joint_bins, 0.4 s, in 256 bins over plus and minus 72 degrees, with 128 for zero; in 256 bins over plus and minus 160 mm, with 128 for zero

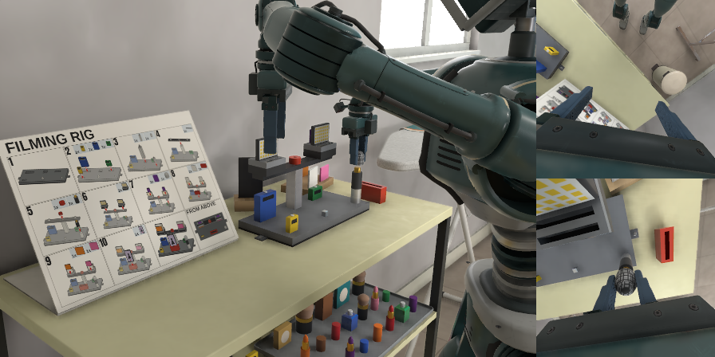R joints 84 111 -89 105 -89 86 27, 255 -574 150, 0 0 -100, -54 -84 0, 32. L joints 113 12 -90 88 -67 96 -103, 416 -12 323, 0 0 -100, 0 100 0, 110. Torso joints 490. Base. Camera 296 927 534, 13 -95 -29, -99 -14 1

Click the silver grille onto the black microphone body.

127 128 127 127 128 126 128 55 128 128 128 128 128 128 128 255 128 128 128 128
